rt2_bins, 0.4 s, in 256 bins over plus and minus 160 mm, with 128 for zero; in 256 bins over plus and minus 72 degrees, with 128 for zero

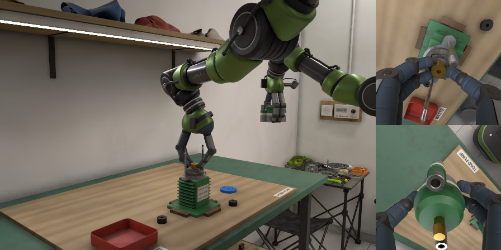R 592 -372 249, 0 0 -100, -75 66 0, 49, tips 0 -33 145, 12 33 146, -12 33 146. L 641 4 144, 8 2 -100, -95 -29 -8, 18, tips 0 20 145, 12 -16 146, -12 -15 146. Base. Camera 60 715 366, 64 -76 -12, -76 -65 0

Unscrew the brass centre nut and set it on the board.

0 128 128 128 128 128 128 187 128 128 128 128 128 128 128 128 128 129 129 128 128 128 44 217 128 128 127 128 128 128 128 128 128 128 128 128
